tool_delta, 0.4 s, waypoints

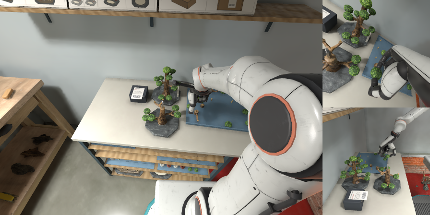R 167 613 522, -5 98 -19, 27 20 94, 21, tips 24 37 154, 24 96 156, 9 64 89, -15 60 80, -31 59 72. Base. Camera 786, 0 76 65, 100 0 0

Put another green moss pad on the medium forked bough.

R614417537481506545485t500506498i501493498m500499501r500500500l501500500 B500500500
